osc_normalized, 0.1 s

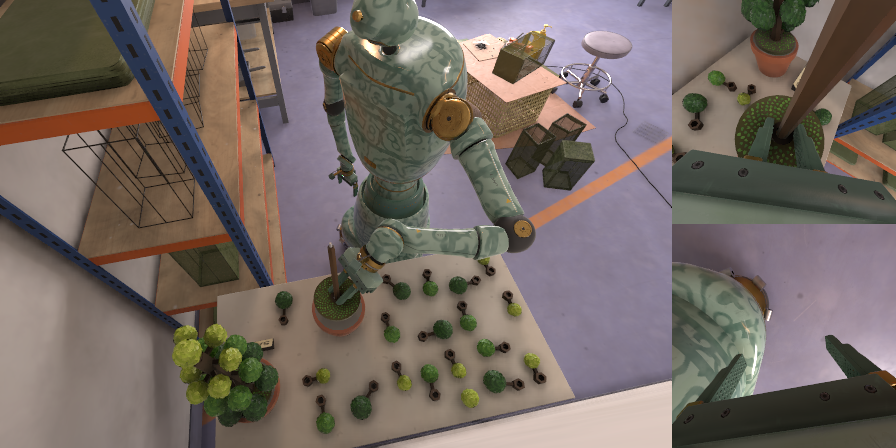R 27 -284 341, 0 1 -100, -1 -100 -1, 110. L 575 317 889, 72 -12 -69, -16 -99 0, 29. Base. Camera 761 595 1715, -33 -45 -83, -76 65 -5

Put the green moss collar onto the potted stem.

[0.000, 0.000, 0.000, 0.000, 0.000, 0.000, -1.00, 0.000, 0.000, -0.102, 0.000, 0.000, 0.000, 0.66, 0.000, 0.000, 0.000]
